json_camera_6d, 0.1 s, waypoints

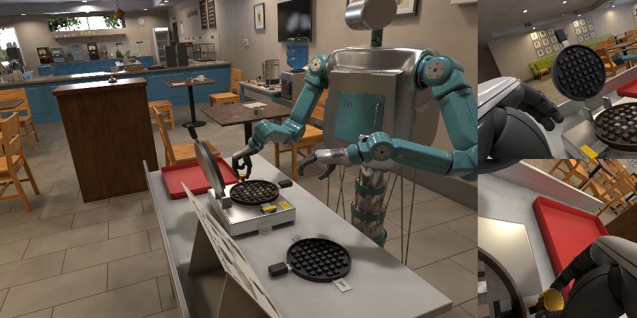R 15 67 1357, 6 93 35, -88 -12 47, 14, tips 16 27 124, 15 68 126, 6 43 74. L 236 47 1056, -38 64 67, 93 29 25, 56, tips 15 -11 125, 21 -82 126, 4 -83 125. Base. Camera 652, -6 -93 -35
{"right": {"position": [0.015, 0.067, 1.357], "rotation": [-0.476, 0.339, -0.811, -0.877, -0.116, 0.466], "gripper": 0.014, "thumb": [0.016, 0.027, 0.124], "index": [0.015, 0.068, 0.126], "middle": [0.006, 0.043, 0.074]}, "left": {"position": [0.236, 0.047, 1.056], "rotation": [0.038, -0.715, 0.698, 0.926, 0.288, 0.245], "gripper": 0.056, "thumb": [0.015, -0.011, 0.125], "index": [0.021, -0.082, 0.126], "middle": [0.004, -0.083, 0.125]}, "base": [0.000, 0.000, 0.000]}

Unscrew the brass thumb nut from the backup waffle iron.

{"right": {"position": [0.014, 0.067, 1.358], "rotation": [0.161, 0.342, -0.926, -0.985, 0.116, -0.128], "gripper": 0.000, "thumb": [0.016, 0.042, 0.120], "index": [0.017, 0.052, 0.121], "middle": [0.006, 0.043, 0.069]}, "left": {"position": [0.237, 0.047, 1.056], "rotation": [0.038, -0.715, 0.698, 0.926, 0.289, 0.245], "gripper": 0.056, "thumb": [0.015, -0.011, 0.125], "index": [0.021, -0.083, 0.126], "middle": [0.004, -0.083, 0.125]}, "base": [0.000, 0.000, 0.001]}
